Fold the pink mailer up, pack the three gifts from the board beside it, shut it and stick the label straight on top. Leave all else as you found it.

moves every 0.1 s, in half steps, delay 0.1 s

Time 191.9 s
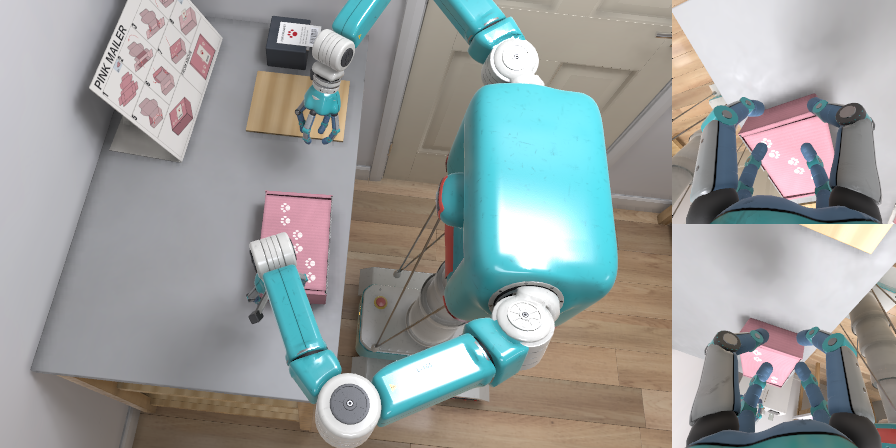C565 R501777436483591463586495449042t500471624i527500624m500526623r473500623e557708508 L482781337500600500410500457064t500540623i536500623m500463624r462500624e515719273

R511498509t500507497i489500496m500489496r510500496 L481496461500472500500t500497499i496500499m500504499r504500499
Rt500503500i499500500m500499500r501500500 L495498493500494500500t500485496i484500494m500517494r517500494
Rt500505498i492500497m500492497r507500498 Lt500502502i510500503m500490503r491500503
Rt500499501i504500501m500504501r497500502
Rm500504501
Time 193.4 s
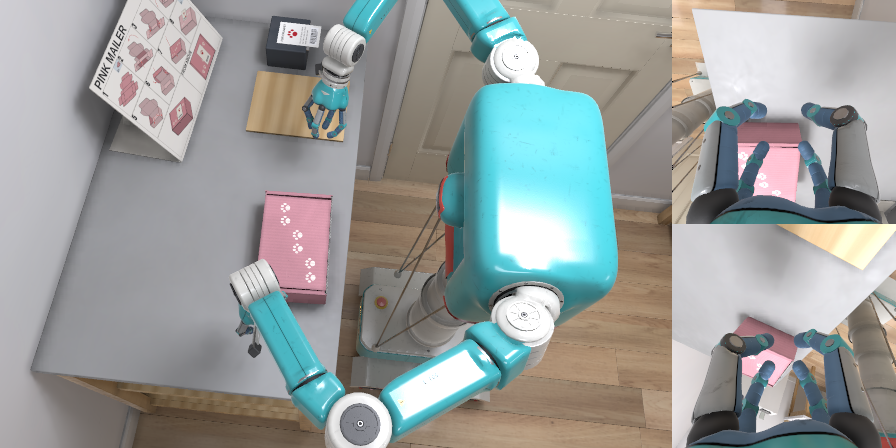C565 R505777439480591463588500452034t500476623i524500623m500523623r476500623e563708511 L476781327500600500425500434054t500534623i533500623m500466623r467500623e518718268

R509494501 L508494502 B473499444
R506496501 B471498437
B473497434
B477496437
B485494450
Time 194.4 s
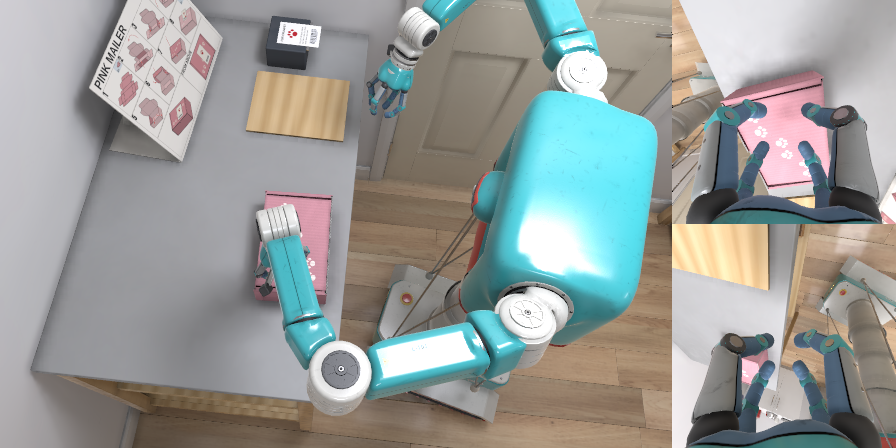C565 R540778455472591469574500433034t500476623i524500623m500523623r476500623e613708511 L485781354500600500411500454054t500534623i533500623m500466623r467500623e511718286

hold
hold
hold
hold
hold
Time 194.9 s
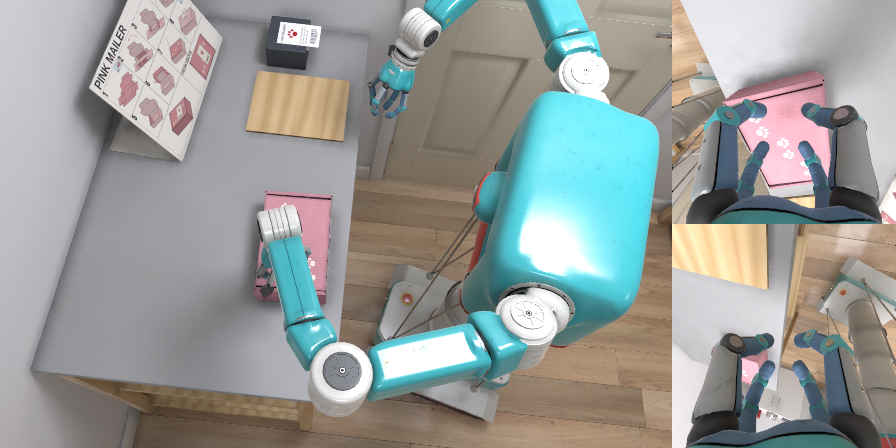C565 R540777455472591469574500432034t500476623i524500623m500523623r476500623e614708510 L486781353500600500411500454054t500534623i533500623m500466623r467500623e511718286

B500500500
R498498499500498500500
R501498498498496503500
R497500498497492505500
R493502500498488508500e500502500
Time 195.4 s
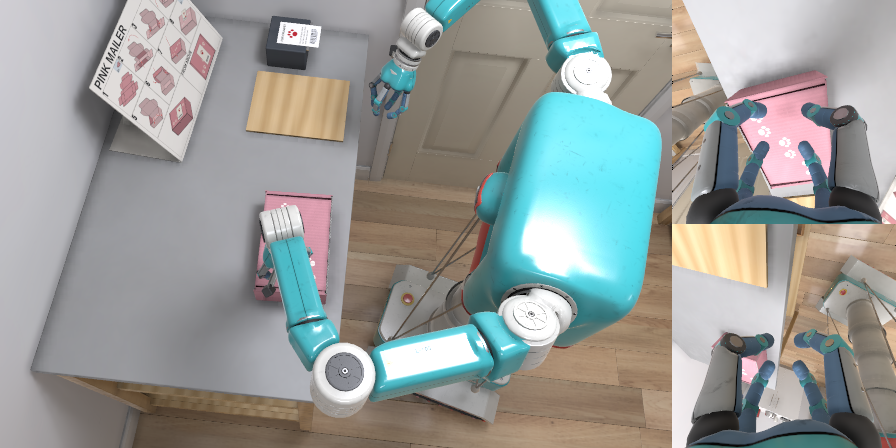C565 R541777454471590468575500433034t500476623i524500623m500523623r476500623e614708510 L486780353500600500411500454054t500534623i533500623m500466623r467500623e512718286

R491504499496486511500
R489502498497484514500e502502501
R486504501497482517500e500500500
R480504502497478521500e502502501
R478504506498478527500e503506502
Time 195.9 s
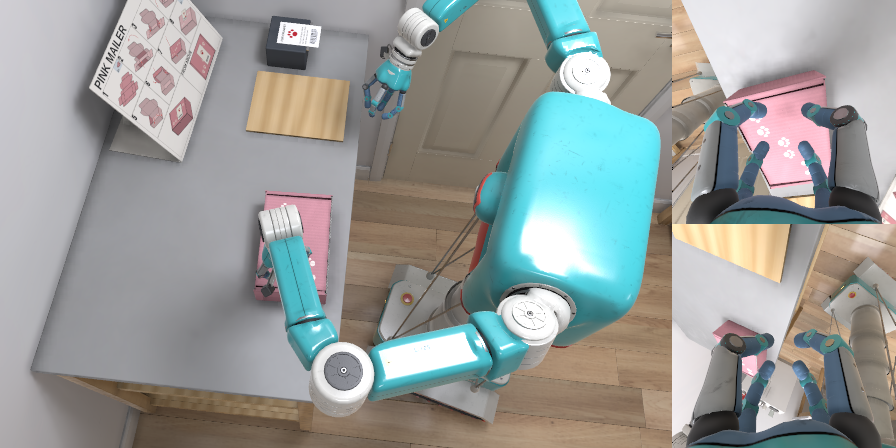C565 R537779454466586461583507444034t500476623i524500623m500523623r476500623e614709511 L486780353500600500411500454054t500534623i533500623m500466623r467500623e511718286

R477504512501478531500e505508503
R474506517503478532500e504512505
R473506524505480535500e505508503
R470506529510482538500e503508502
R469506538516484541500e503510502
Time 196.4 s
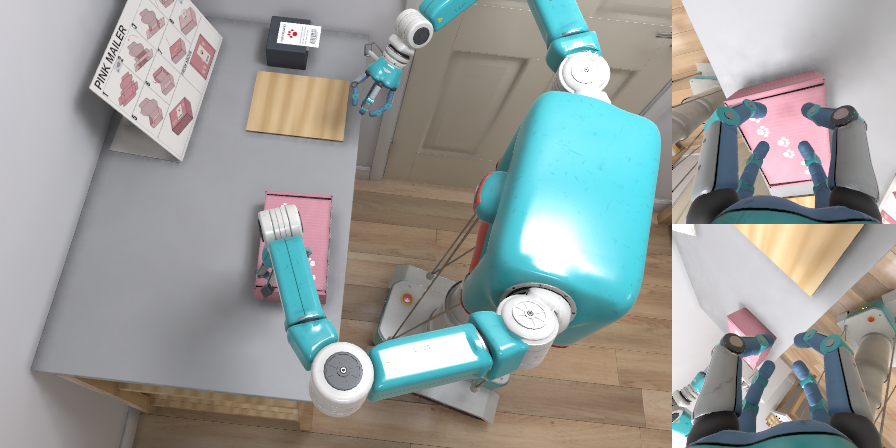C565 R529781458453574453587532463034t500476623i524500623m500523623r476500623e615711511 L486780353500600500411500454054t500534623i533500623m500466623r467500623e511718286

R470506545522486542500e503508502
R469506554526490543500e503508502
R471508562532492541500e503508502
R476510569537496540500e503510502
R481510574541498537500e505510503
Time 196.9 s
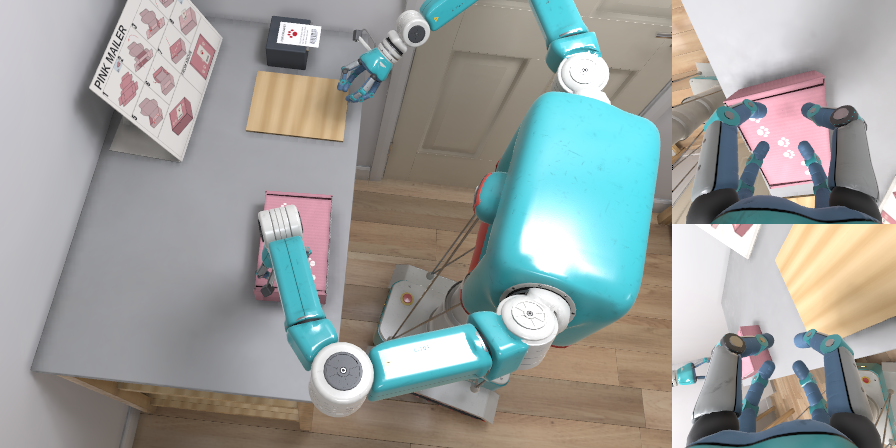C565 R520783471431561460571569483034t500476623i524500623m500523623r476500623e616713512 L486780353500600500411500454054t500534623i533500623m500466623r467500623e511718286

R485508579546500533500e503508502
R490508582548502530500
R494510582551504524500e503508502
R501510579551504520500e502506501
R505508579549506514500e502506501
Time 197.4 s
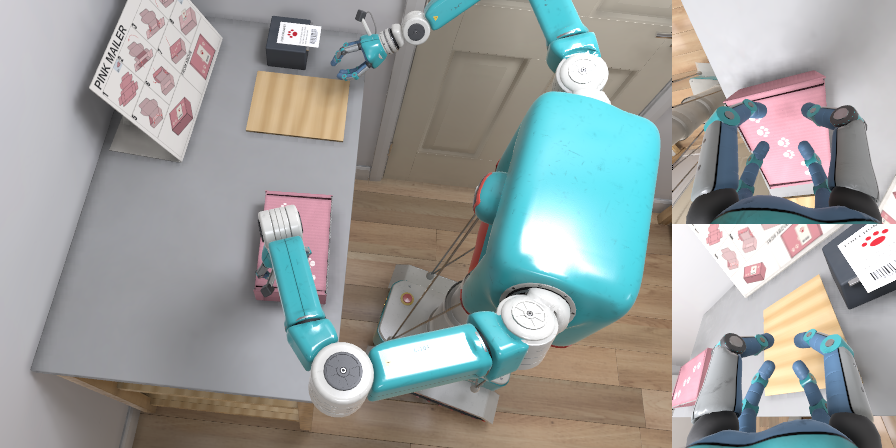C565 R515786494414549484546587517034t500476623i524500623m500523623r476500623e618716513 L486780353500600500411500454054t500534623i533500623m500466623r467500623e511718286

R510506575549508512500e502506501
R513504570546508508500e502504501
R513504563541508505500e502506501
R514502556537508503500e502506501
R514502547532506500500
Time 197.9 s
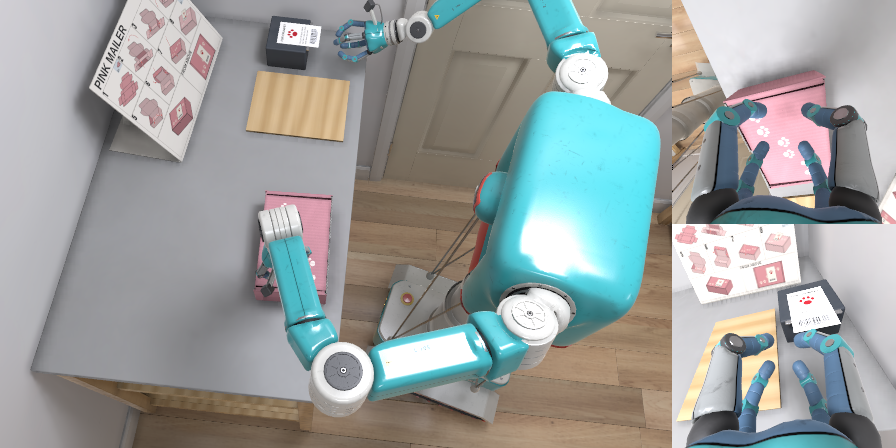C565 R516788514409541510540576551034t500476623i524500623m500523623r476500623e619717513 L486780353500600500411500454054t500534623i533500623m500466623r467500623e511718286

R514500540528506500500
R512498528521504500500
R508498518514502499500
R504498509
R502498501
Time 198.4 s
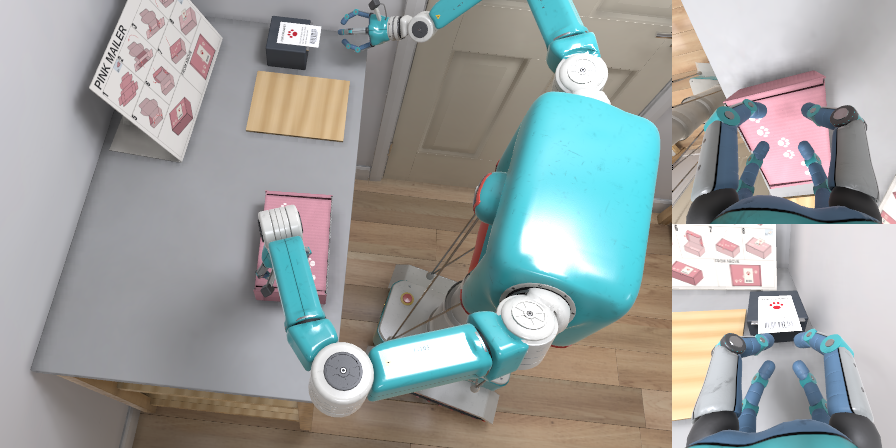C565 R519789525410537523542562566034t500476623i524500623m500523623r476500623e619717513 L486780353500600500411500454054t500534623i533500623m500466623r467500623e511718286

hold
hold
R480512502
R459528504
R450530503
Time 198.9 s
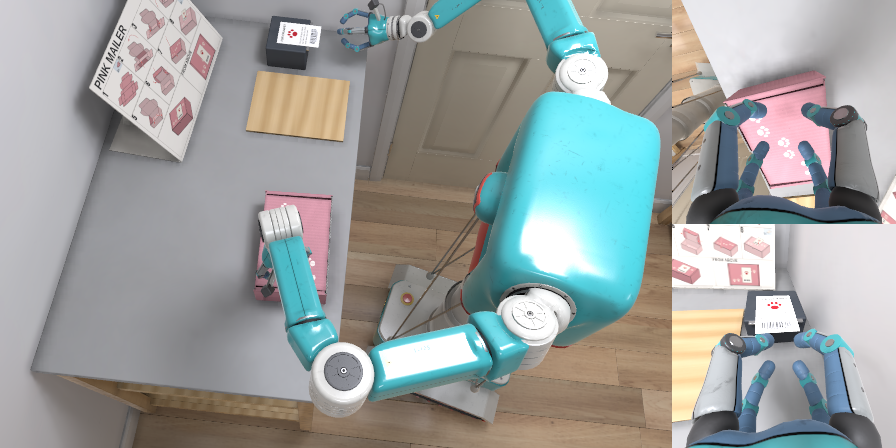C565 R518790525410537523543562566034t500476623i524500623m500523623r476500623e617719513 L486780353500600500411500454054t500534623i533500623m500466623r467500623e511718286

R451524504
R462512506
R470504504
R473498503
R474498501
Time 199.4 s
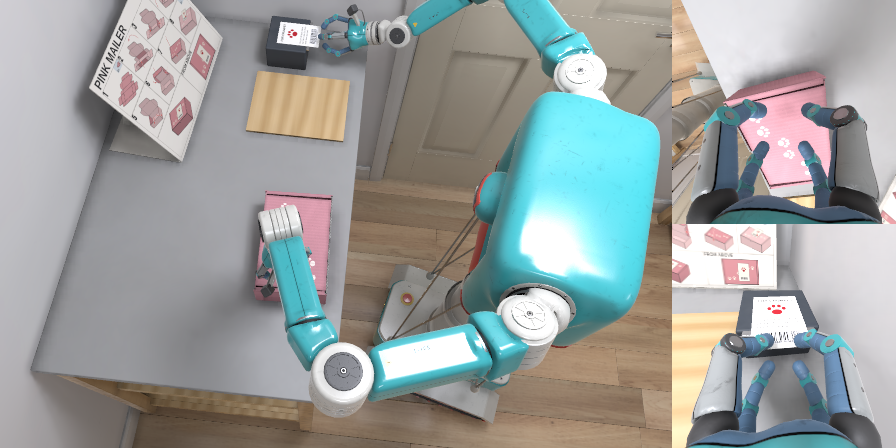C565 R505796526410537523542562566034t500476623i524500623m500523623r476500623e606726510 L486780353500600500411500454054t500534623i533500623m500466623r467500623e511718286

R486498501
hold
hold
Rt500504500i496500500m500497500r504500500
Rm500496500r505500500
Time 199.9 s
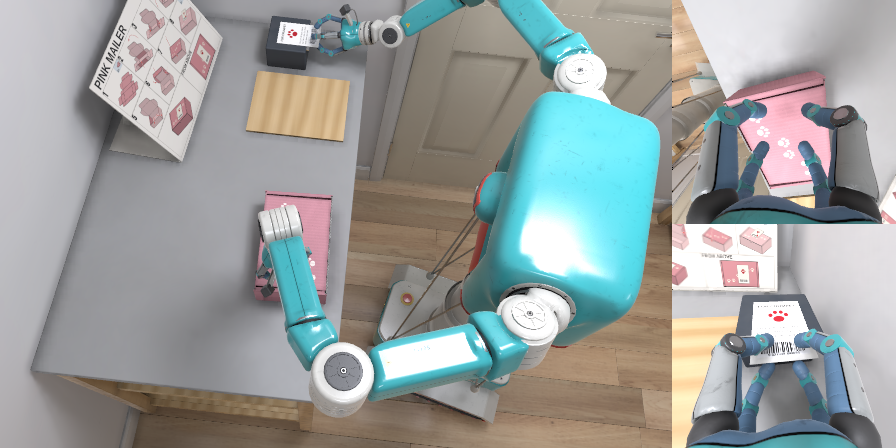C565 R502796527410537523543562566034t500476623i524500623m500523623r476500623e604728509 L486780353500600500411500454054t500534623i533500623m500466623r467500623e511718286

Rt500504500i495500500m500496500r505500500
Rt500504500i495500500m500496500r505500500
Rt500504500i495500500m500496500r505500500
Rt500504500i495500500m500496500r505500500
Rt500504500i495500500m500495500r506500500
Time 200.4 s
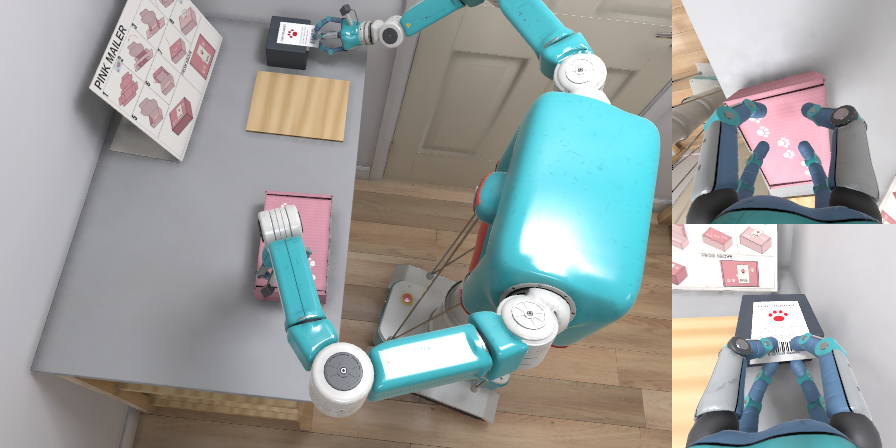C565 R502796527410537523543562566022t500483623i518500623m500518623r483500623e604728509 L486780353500600500411500454054t500534623i533500623m500466623r467500623e511718286

Rt500504500i495500500m500495500r506500500
Rt500504500i495500500m500495500r506500500
Rt500504500i495500500m500495500r506500499
Rt500504500i494500500m500495500r506500499
Rt500504500i494500500m500495500r506500500
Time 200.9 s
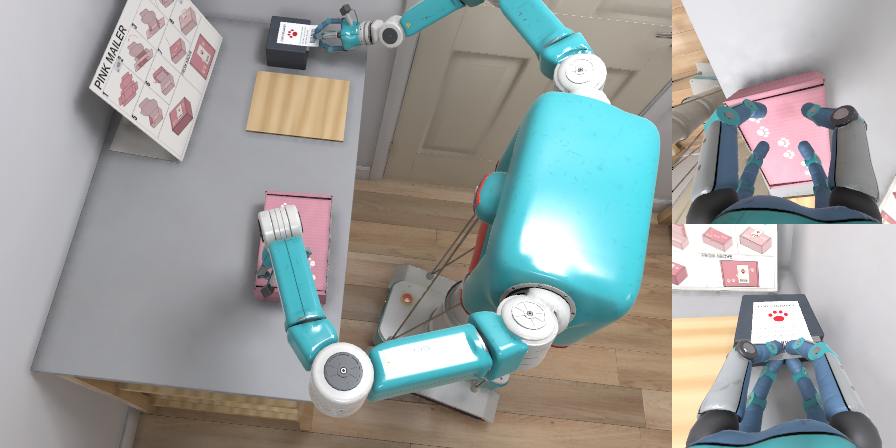C565 R502796527410537523543562566010t500489623i511500624m500512623r491500624e604728509 L486780353500600500411500454054t500534623i533500623m500466623r467500623e511718286

Rt500505500m500495500r501500500
Rt500499500i499500499r500500499
Rt500511493i481500487m500482488r520500487
Rt500522483i467500471m500468472r534500471
R501498498t500529475i460500457m500462458r540500457
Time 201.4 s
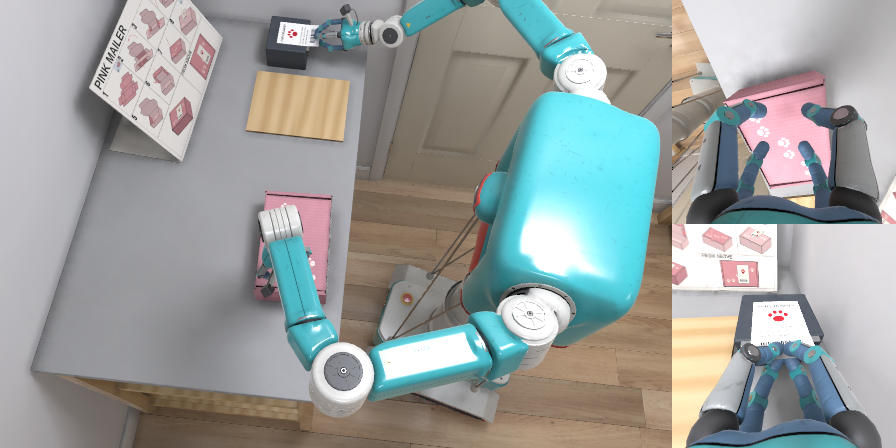C565 R502796527410537523543562566002t500492623i507500624m500508624r493500623e604728509 L486780353500600500411500454054t500534623i533500623m500466623r467500623e511718286

Rt500526477i460500457m500463460r539500458
Rt500525478m500464461
Ri461500459r538500460
Rt500525479
R505502499
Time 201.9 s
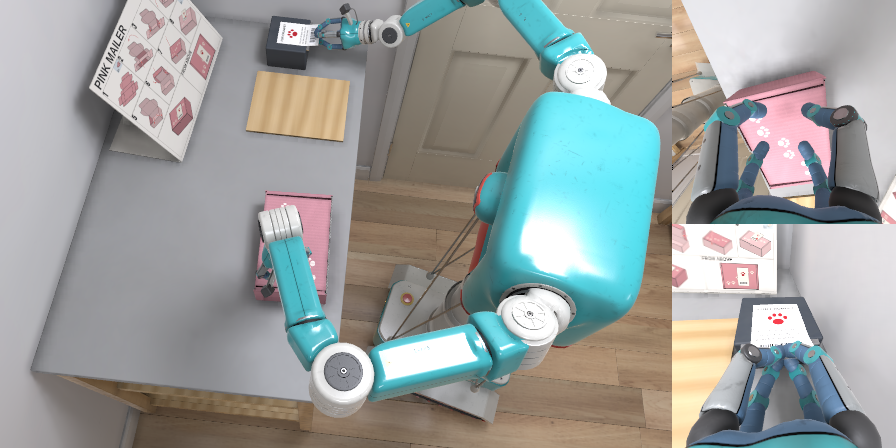C565 R501796527410536523542562566000t500495621i506500623m500506622r495500623e604728509 L486780353500600500411500454054t500534623i533500623m500466623r467500623e511718286

R514492496500500500500
R523474497501500503500
R525446496500500507500
R512422491499500509500
R499432462500500507500
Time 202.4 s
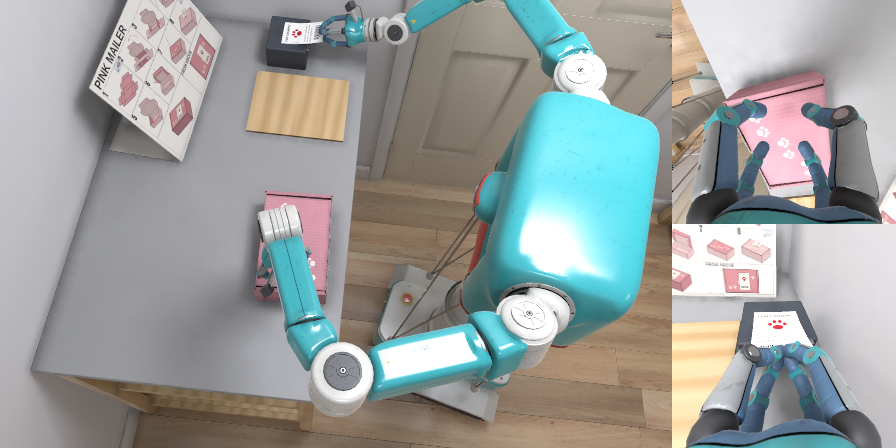C565 R504790527409534524541563566000t500495621i506500623m500506622r495500622e608724510 L486780353500600500411500454054t500534623i533500623m500466623r467500623e511718286

R491452428
R490472402
R490484388
R491492384499500502500
R491494384e449492476
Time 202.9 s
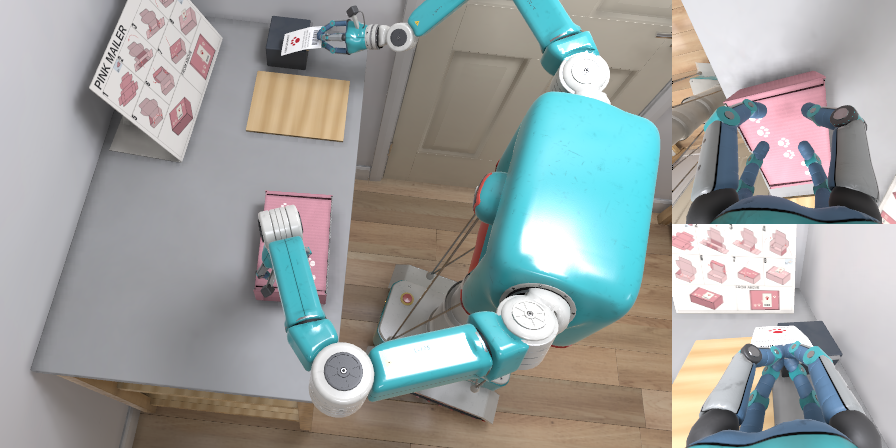C565 R503779507408531524539564567000t500495621i506500623m500506622r495500622e605714508 L486780353500600500411500454054t500534623i533500623m500466623r467500623e511718286

R492494382500498500500e443492470
R493494383499498497500e439494462
R493494383500500496500
R493494383499500495500
R493496383499498495500
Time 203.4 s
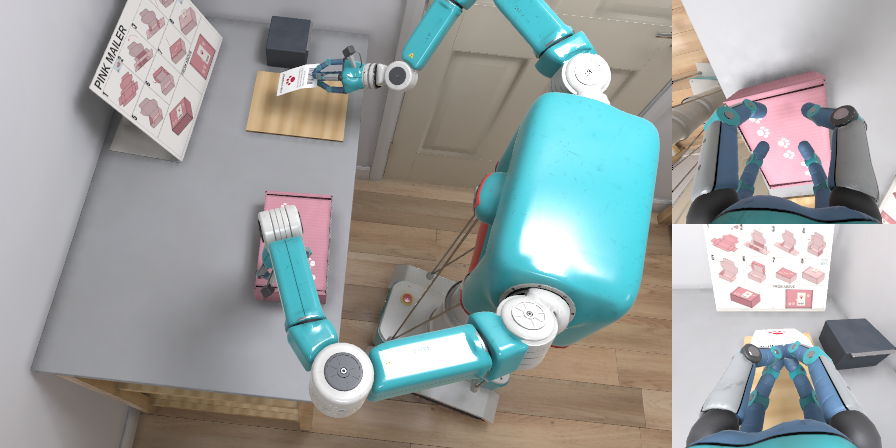C565 R501778475408532523539563567000t500495621i506500623m500506622r495500622e589712500 L486781353500600500411500454054t500534623i533500623m500466623r467500623e511719286

R494496386499498495500 Lt500499500m500501500
R494494381500498493500
R495492384500498493500t500524480i462500459 Li499500500r501500500
R497492385500498493500 L500498496500498500500m500501500
R497492385498498492500 L501498494500496500500t500499500
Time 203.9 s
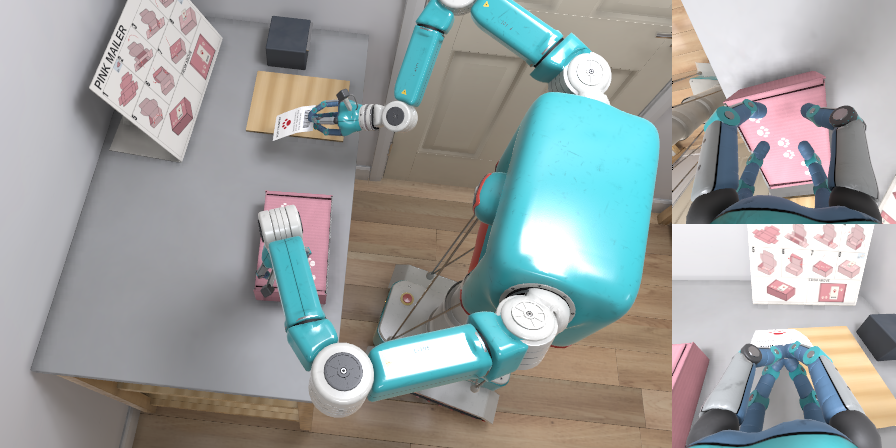C565 R499778443410538521542561567000t500495621i506500623m500506622r495500622e573713483 L486780353500600500411500454053t500533623i533500623m500467623r467500623e511719286

R496490382498498492500 L501498491500494500500i499500500m500501500r501500500
R498490383501498491500i462500458 L499496490500494500500t500499500r501500500
R498492386500498493500 L500496488500492500500t500499500i499500500m500501500r501500500
R501494390500498493500 L499496486500490500500
R502498400499498495500 L500498484500488500500t500495499i494500499m500506499r506500499
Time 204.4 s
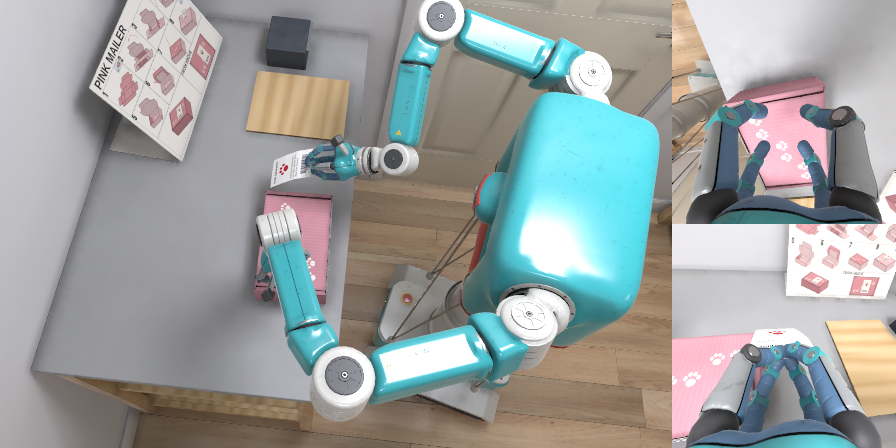C565 R498776411413545520545558567000t500495621i506500623m500506622r495500622e561714461 L485780351500600500414500449051t500532623i532500623m500468623r468500623e512718284

R501498410499498495500 L498498483500488500500t500499500i498500500m500502500r502500500
R499500414t500524481i461500457m499464462 L497498482500486500500t500494498i493500498m500507498r508500498
R500502415499498497500 L498496480502486501500t500501500i501500500m500499500r499500500
R503506414500498496500 L499496478502484501500
R505508420 L497498477500484500500i503500501m500497501
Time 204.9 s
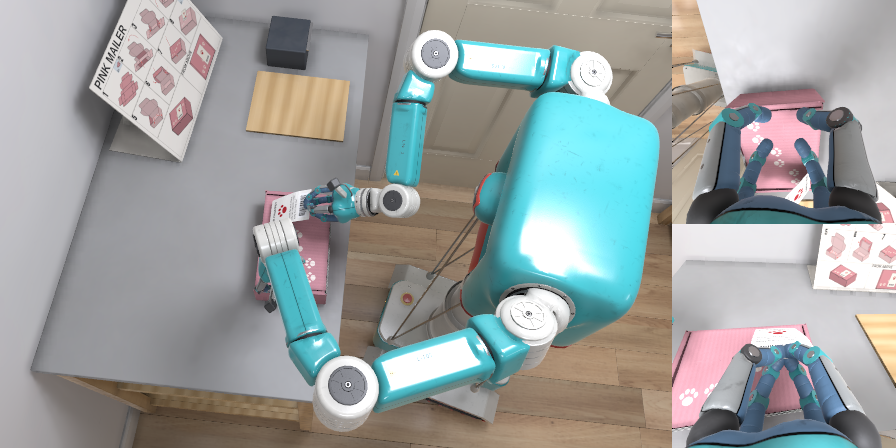C565 R498777386415549518547556568000t500495621i505500623m500506622r495500622e556718440 L484781346500600500421500439041t500527622i527500622m500473622r474500622e513718280

R503504451 L499498486498490499500
Ri461500456m499464462e501514491
hold
L502498501
hold
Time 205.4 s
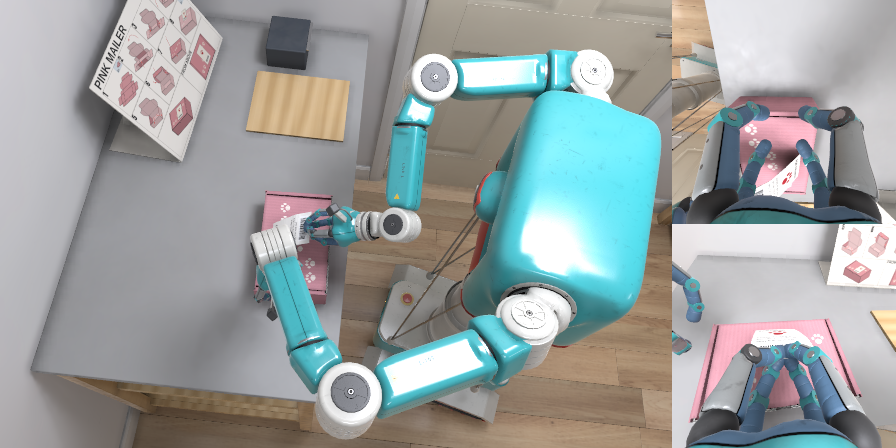C565 R499778375416551518548556568000t500495621i505500623m500506622r495500622e556721431 L484780343501600500426500433046t500530623i530500623m500470623r470500623e514717278

hold
Rt499523481i461500455m499464462
L500496500
hold
L501496498
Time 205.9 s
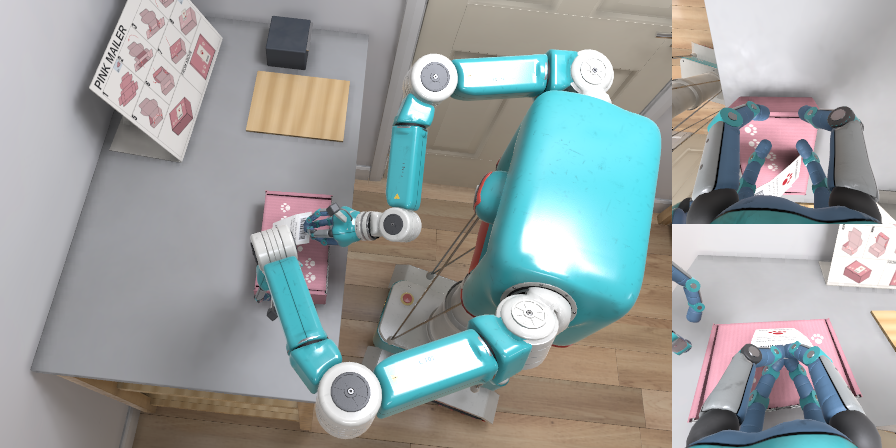C565 R499779375416551518548556568000t500495621i505500623m500506622r495500622e556722431 L483781343501600500426500433046t500530623i530500623m500470623r470500623e514717278

hold
Rt499523482i461500454m499464462
R503502499501500498500t499523482m499464462 L501498514500500496500
R504512498t499523482i461500453m499464462e500518500 L499500541501500487500
R505520499499500497500t499523482m499464462e500530504 L496502563499500481500
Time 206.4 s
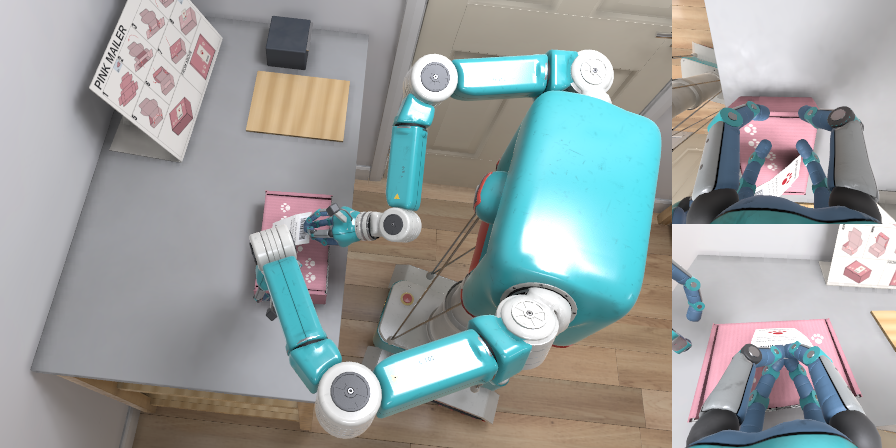C565 R499779375416551518548555568000t500495621i505500623m500506622r495500622e556722431 L483781344502600500426501433046t500530623i530500623m500470623r470500623e514718279

R506522501t499523482m499464462r538500461e500534504 L496506567499500478500
R507518500t499523482m499464462e501526503 L498508564499500478500
R509518496501500498500t499523482m498464462 L500510564499500481500
R510520499t499523482i461500452m498464462 L503512564499500481500
R510522499499500497500t499523482m498464462 L503516564499500481500
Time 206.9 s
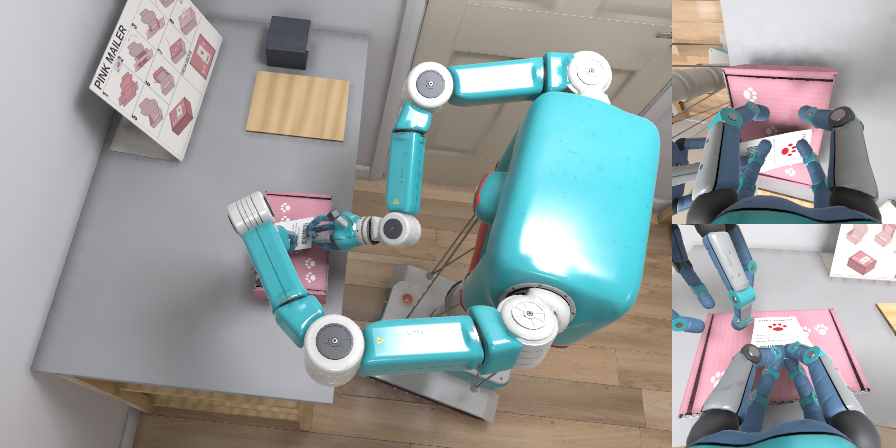C565 R500785375417552518549555568000t500495621i505500623m500506622r495500622e557729431 L483783361521598499428515433046t500530623i530500623m500470623r470500623e509723300

R510518499t499523482m498464462 L502520557499500486500
R510512499t499523483m498464463 L502526545499500490500
R507506500t499523482m498464462 L501528531500500493500
Rt499523482i460500451m498464462 L502526517
R501498498t500512492i474500479m499478484r523500483 L502526508
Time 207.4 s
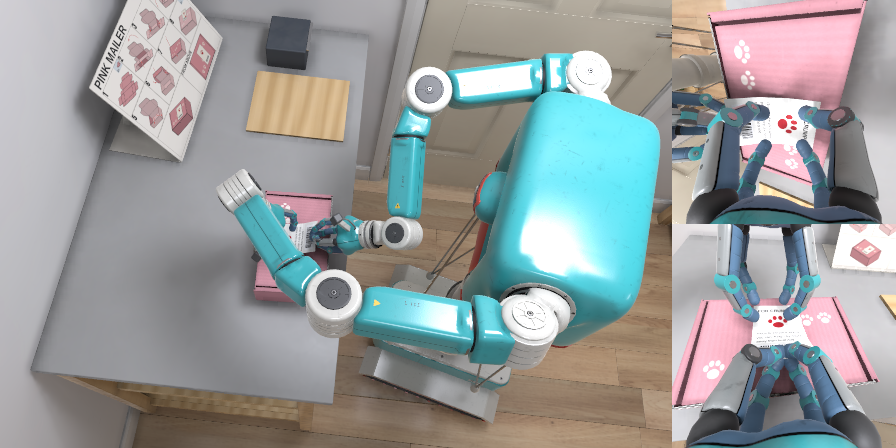C565 R502790375417553518550554568000t500495621i505500623m500506622r495500622e557731431 L483790375534594498430524433046t500530623i530500623m500470623r470500623e510730320

Rt500500499i499500500m500499500r501500500 L502526504
Rt500499500i501500500m500501500r499500500 L502518501
Rt500498500i502500500m500502500r498500500 Lt500502501r499500501
Rt500498500i502500499m500502499r497500499 L502514501r498500501
Ri502500499 Lt500503502
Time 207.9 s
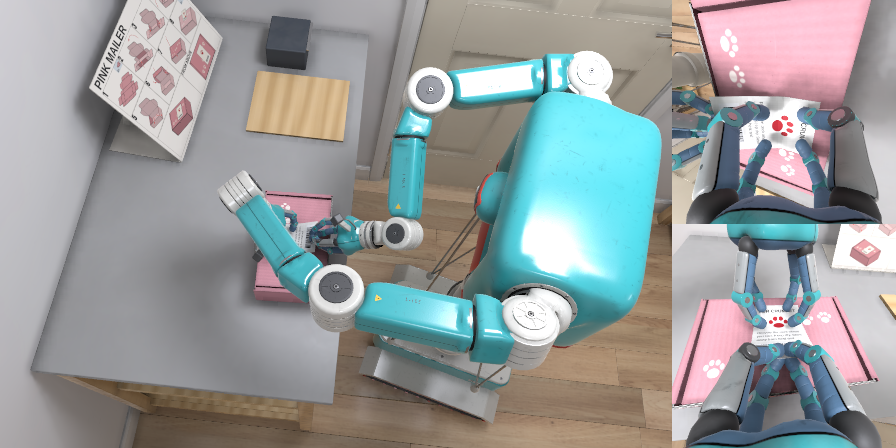C565 R502790375417553518550554568004t500492622i508500624m500509623r493500623e557731431 L483794376534594498430524432044t500528622i530500623m500470623r472500622e510732322

Rt500498499m500501499 Lt500504502r496500502
Rt500501499r498500500 Lt500505503
Rt500497500i505500500m500505499r493500500 Lr495500502
R503498499t500496501m500505500r491500500 Lt500506503
Rt500495502m500504501r491500501 Lt500507503r494500502
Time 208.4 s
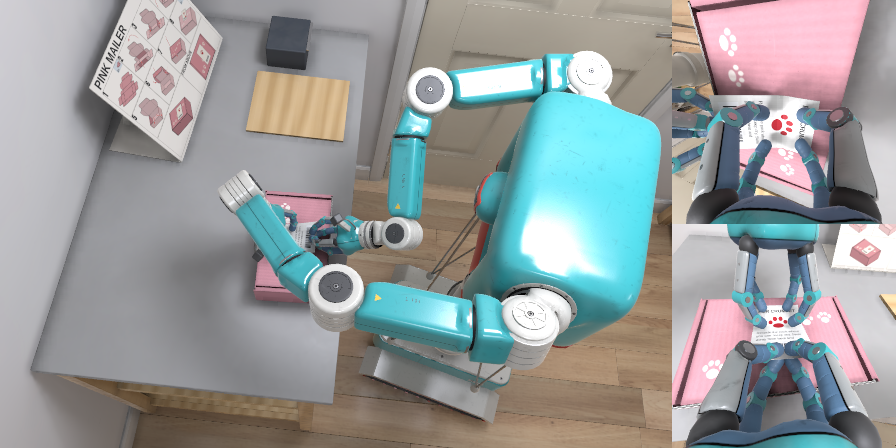C565 R502790375417553518550554568008t500490621i511500623m500511622r490500622e557732431 L483794377533594498430523432044t500527622i530500623m500470623r473500622e510732322

Rr492500501 Lr493500502
R503496495t500496501i504500501m500503501r490500501 Lt500508502
R504496493r490500501 Lr492500502
R506496494t500495500i506500500m500506500r487500501 Lt500509502
R508496493t500496500m500504500r488500502 Lt500510503r491500503
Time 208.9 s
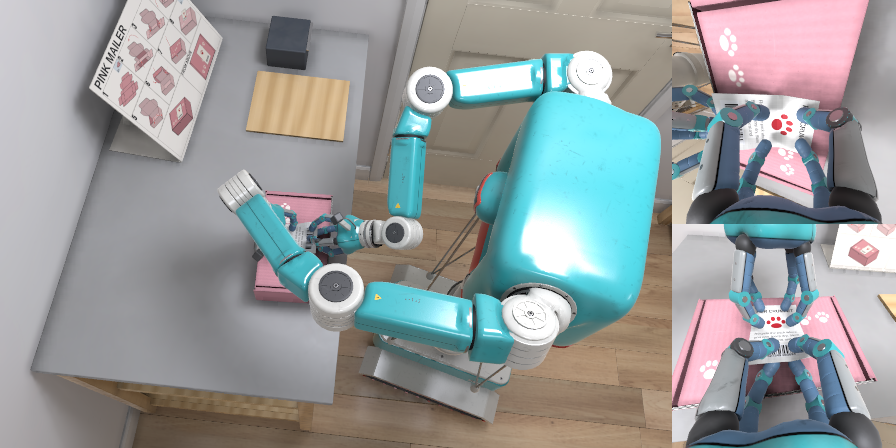C565 R502790376417553519550554568020t500483623i516500623m500517623r483500622e557731431 L483794377533594498430523432044t500527622i530500623m500470623r473500622e510732322

R510496494t500494500i506500500m500505500r491500501
R507496500t500496500r500500501 Lt500510503r490500503
R507496500t500495500i505500500m500505500r501500500 Lt500511503
R509494501
R513494498t500496500i505500500m500505500r498500500 Lr489500502
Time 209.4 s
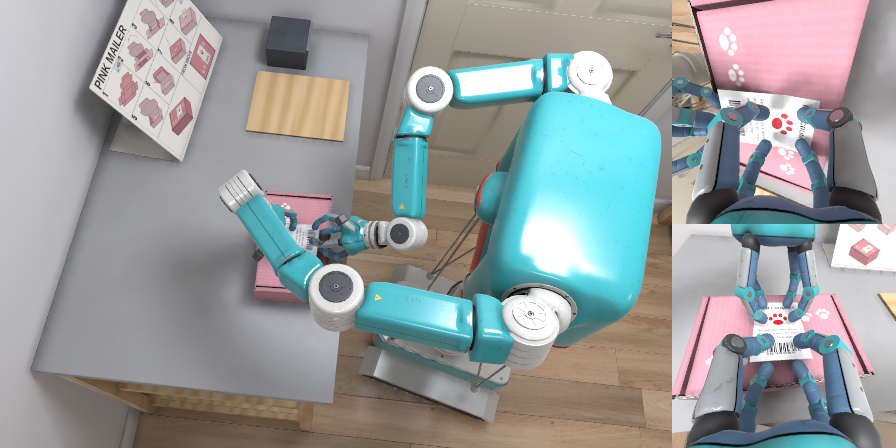C565 R505789375417553518550554568034t500476623i523500623m500523623r474500624e557731431 L483793377533594498430523433044t500528623i530500623m500470623r472500623e510732322

R516494500t500497500r498500500 Lt500512503
R522494499 Lr488500502
R524494498i501500500 Lt500513503
R520494498 Lr487500503
Lt500513503
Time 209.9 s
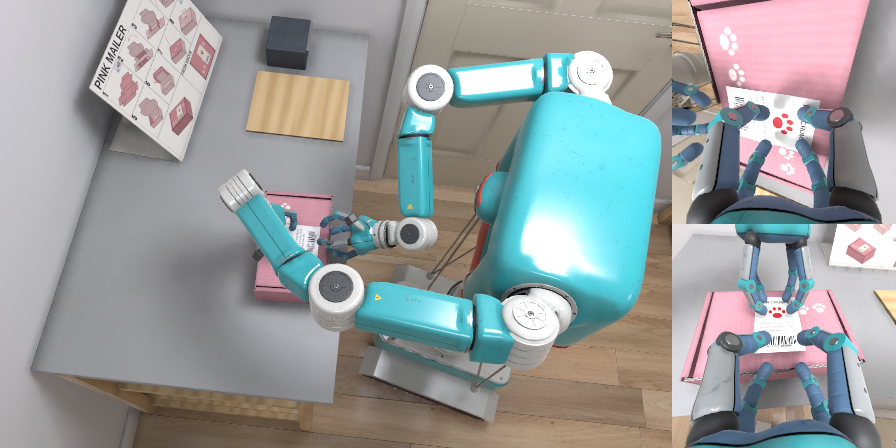C565 R510788374417553518550554568043t500472623i528500623m500528623r472500623e557730431 L483793377533594498430524433045t500529623i530500623m500470623r471500623e510732322

L502516497
hold
Lt500513502
hold
Lr488500502
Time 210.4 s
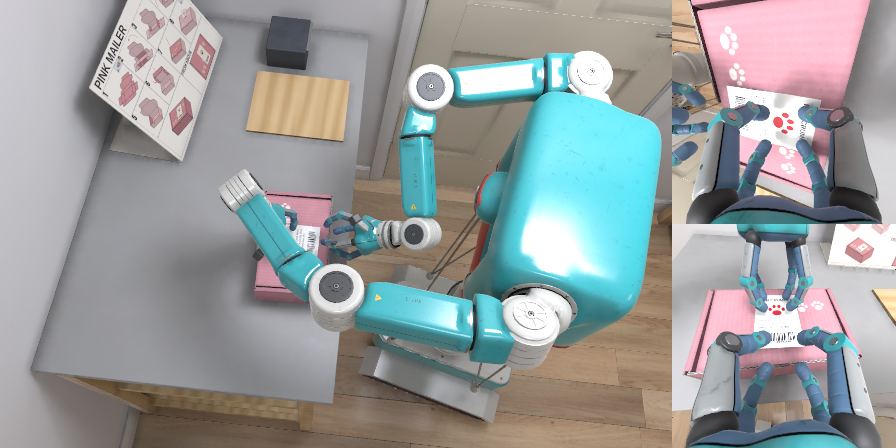C565 R511788374417553518550554568043t500472623i528500623m500528623r472500623e557730431 L483793377533594498430524433046t500529623i530500623m500470623r470500623e510732322

R497502501
hold
hold
hold
R525492505 L509494496500500507500t500512503
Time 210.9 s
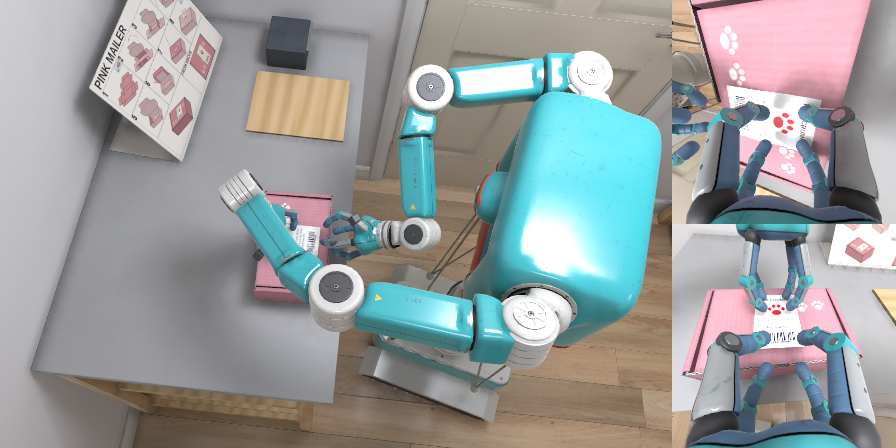C565 R511788374417553518550554568043t500472623i528500623m500528623r472500623e557730431 L483793377533594499430524433046t500530623i530500623m500470623r470500623e510732322

R549484512 L519476495499500518500
R548482521499500497500 L534480492500500528500t500506501
R540484530 L551490495502500536500t500494499r506500499
R535486536 L559500494503500539500t500490498r510500498
R530486540501500498500 L546506496503500527500t500491498
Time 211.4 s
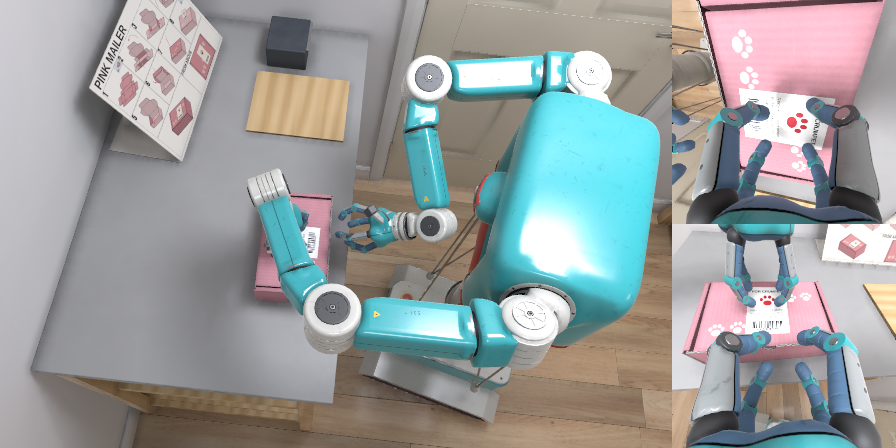C565 R520785379418555517550554568043t500472623i528500623m500528623r472500623e556728436 L490791376513599499427509433055t500539625i530500623m500470623r461500625e508726310

R524486546 L529510498502500513500r505500499
R519484548 L516516500
R516484544 L510518499
R512486539 L507518500
R509488533 L504516500500500500500
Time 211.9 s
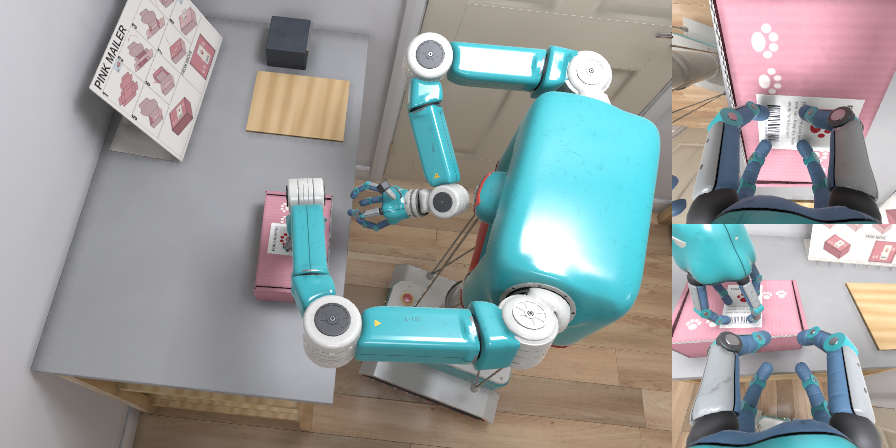C565 R526782391418555517551553568043t500472623i528500623m500528623r472500623e557724448 L496794376500600500426500433047t500530623i530500623m500470623r469500623e508725306

R506492522 L491512499
L473512498
L459510499
L454510499t500502501
L454508499r496500502
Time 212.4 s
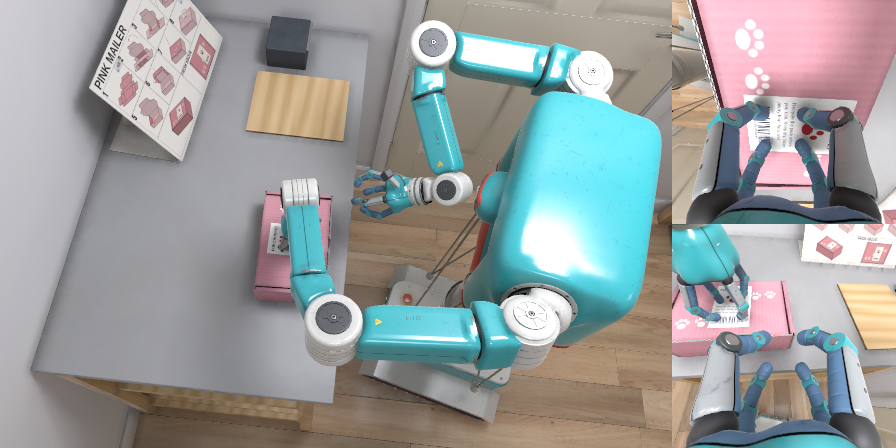C565 R528780396418555518551553568043t500472623i528500623m500528623r472500623e558722452 L492795376500600501426500433045t500528622i530500623m500470623r473500622e508726307

L455504497t500504501r495500502
L470478492t500505502
L490446481t500505502m500501501r494500503
L506424457t500501500m500501500r498500500
L515420430t500499499r501500499
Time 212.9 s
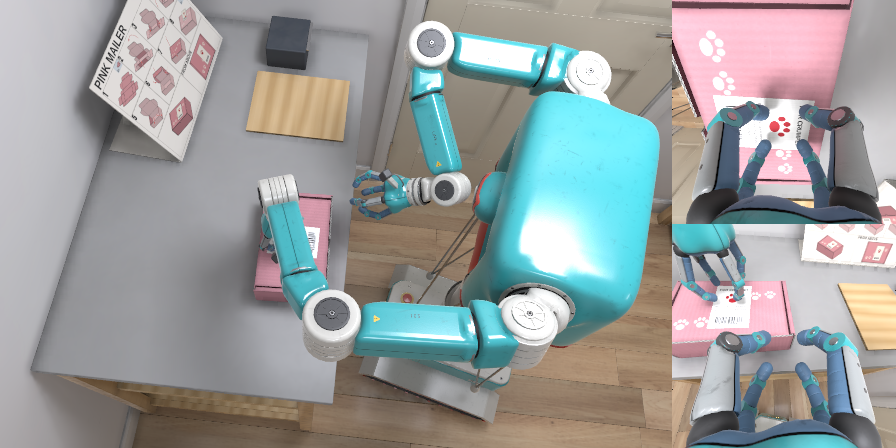C565 R527781396419555518551553568043t500472623i528500623m500528623r472500623e558722452 L483790375500600500426500433048t500532624i530500623m500470623r469500624e508724307

L521438408t500498499
L522456397t500499500
L524470394
L526478395m500499500
L518486428
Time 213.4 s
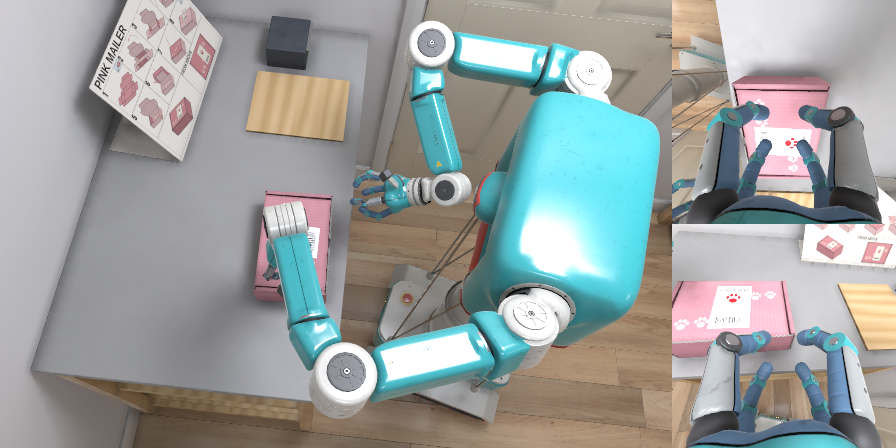C565 R527781396419555518551553568043t500472623i528500623m500528623r472500623e558722452 L488776350499600500426500433046t500530623i530500623m500471623r470500623e513714282

L507494472
L501498498
hold
hold
hold
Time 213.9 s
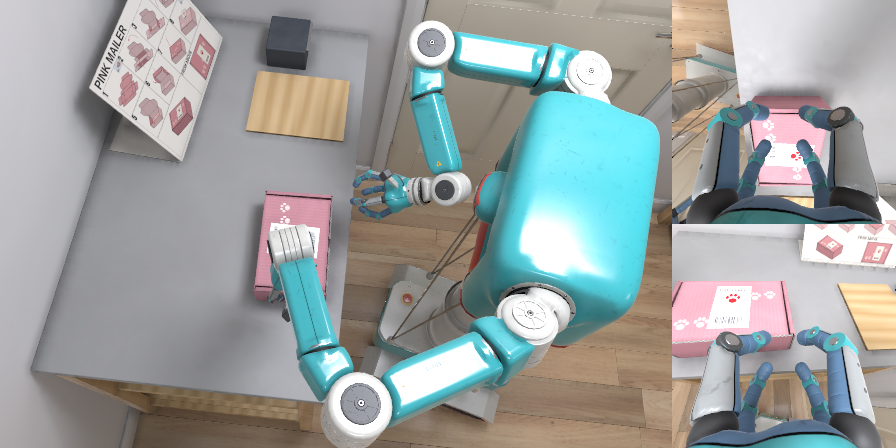C565 R527781396419555518551553568043t500472623i528500623m500528623r472500623e558722452 L490774341500600500426500433047t500530623i530500623m500470623r470500623e517713274

R503496499
R505496499
hold
hold
hold
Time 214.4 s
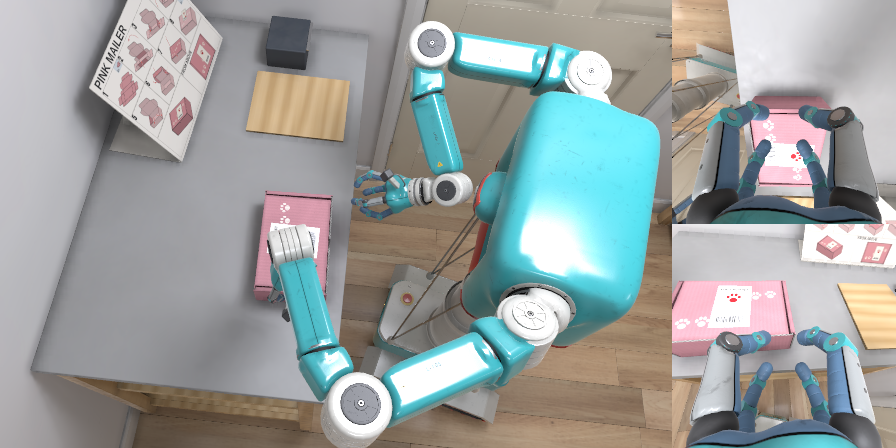C565 R528780396419555518551553568043t500472623i528500623m500528623r472500623e558722452 L491774341500600500426500433047t500530623i530500623m500470623r470500623e517713274

hold
hold
hold
hold
hold
